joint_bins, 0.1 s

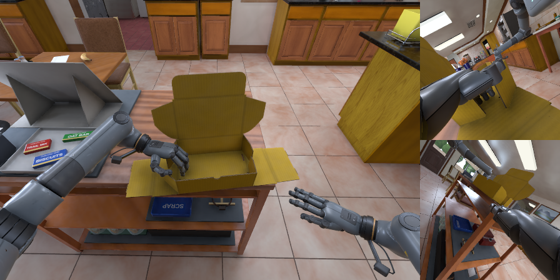R joints -29 42 13 110 110 -59 -80, 387 -325 772, 29 40 -87, 52 70 50, 28, tips 58 103 74, 33 143 96, 6 153 102, -22 141 101. L joints 33 44 -30 85 117 -81 -68, 512 109 863, -23 -44 -87, 6 89 -46, 0, tips 79 -73 64, 25 -65 125, 6 -66 124, -14 -65 121. Torso joints 641. Base. Head 0 45. Camera 130 0 1398, 71 0 -71, 0 -100 0

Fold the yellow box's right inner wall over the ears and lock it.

135 130 124 123 128 130 129 76 128 128 128 128 128 128 128 128 128 128 128 128 128 128 128 127 128 128 127 0 128 127 126 128 128 128 128 128 128 128 128 128 128 128 128 128 128 128
